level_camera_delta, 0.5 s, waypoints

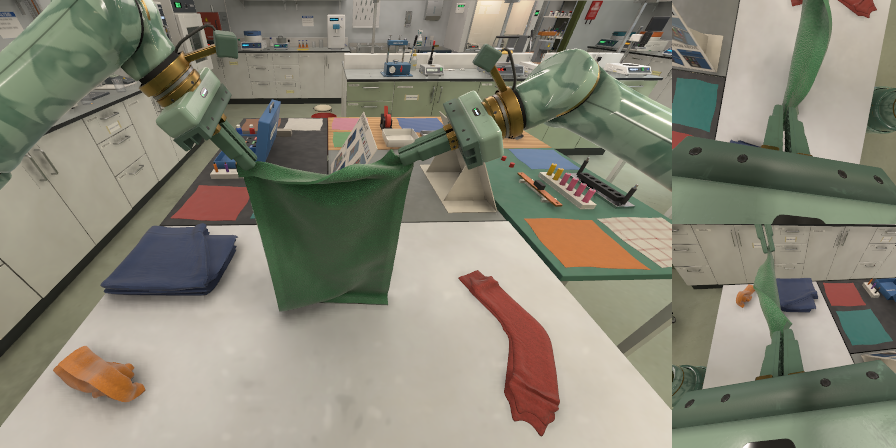R 115 181 412, -87 48 12, 0 -25 97, 3. L -143 185 405, 46 86 21, 0 24 -97, 5. Base. Head 0 38. Camera 1438, 0 62 79, 100 0 0

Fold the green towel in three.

R500533457493499500497 L500533459493501500495 B500500500 E500501
